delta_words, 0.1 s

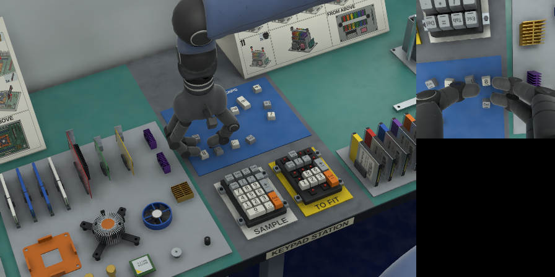R -49 1089 1037, 1 100 0, -96 1 -27, 18, tips 0 -21 159, 15 19 160, -15 19 160. Camera 1964, -2 72 70, 100 3 0

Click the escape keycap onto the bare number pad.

R right 15 up 3 away 6 cw 10 open 1t500500501i500500500m500500500
